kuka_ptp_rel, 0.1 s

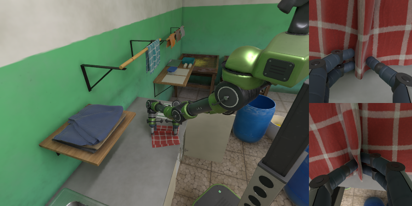R joints -33 30 54 39 -92 74, 509 137 927, 3 4 -100, 73 -69 0, 0, tips 0 -12 145, 12 5 146, -12 7 145. L joints 0 41 36 -26 -107 -46, 622 266 928, -3 -4 -100, -73 69 0, 18, tips 0 18 145, 12 -18 147, -12 -16 146. Torso joints 784. Base. Camera -168 761 1838, 69 -46 -56, -58 -81 -5

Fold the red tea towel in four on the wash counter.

R: GRIP(0.0)
L: PTP_REL {A1 0.04, A2 -0.21, A3 0.35, A4 -0.04, A5 -0.10, A6 -0.10}
L: GRIP(35.0)
L: SET_thumb({thumb_x 0.0, thumb_y 1.4, thumb_z 0.5})
L: SET_index({index_x 0.0, index_y -1.2, index_z -0.1})
L: SET_middle({middle_x 0.0, middle_y -2.0, middle_z 0.4})
